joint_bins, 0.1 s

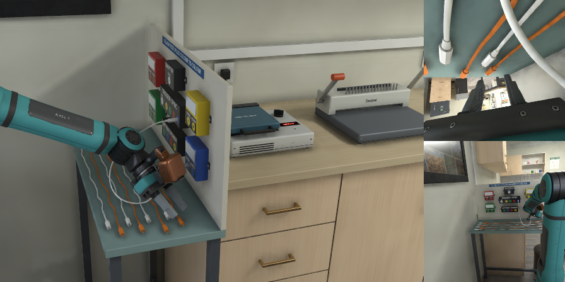R joints 27 -9 125 -58 46 89, 506 -377 38, 13 -75 -64, 98 17 0, 39. Base. Camera -421 -1255 797, 71 58 -40, 65 -76 3

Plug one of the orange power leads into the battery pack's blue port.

128 129 129 126 126 131 90 128 128 128
